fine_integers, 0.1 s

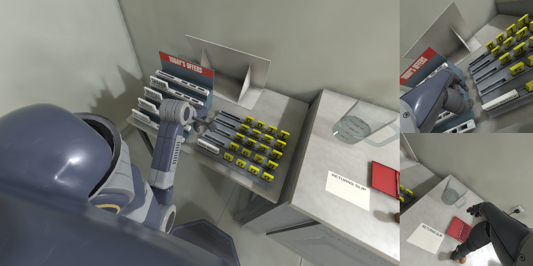R 516 -339 1119, 0 0 -100, 100 0 0, 96, tips 15 -12 123, 21 106 124, 4 106 125, -13 107 122, -28 104 102. L 442 255 918, 4 2 -100, -100 -7 -4, 11, tips 15 -29 124, 15 -65 125, 7 -43 74, -10 -40 66, -22 -39 60. Base. Head 32 56. Camera 94 37 1470, 48 30 -83, 53 -85 0
51621,-33902,111902,-22177,-22187,-4,9600,1493,-1202,12307,2112,10563,12425,394,10632,12533,-1255,10667,12163,-2815,10435,10223,44166,25474,91803,-22692,21181,-275,1055,1524,-2853,12443,1544,-6511,12507,665,-4305,7393,-959,-3994,6585,-2173,-3876,5979,0,0,0,5606,9696

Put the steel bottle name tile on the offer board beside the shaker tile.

51623,-33884,111908,-22191,-22201,-12,9600,1492,-1200,12307,2113,10562,12425,393,10631,12533,-1256,10666,12164,-2815,10434,10224,42243,21539,89852,-22742,21240,-328,1004,1513,-2859,12443,1531,-6489,12500,658,-4273,7351,-961,-3985,6584,-2147,-3925,5939,14,6,-6,5587,9696
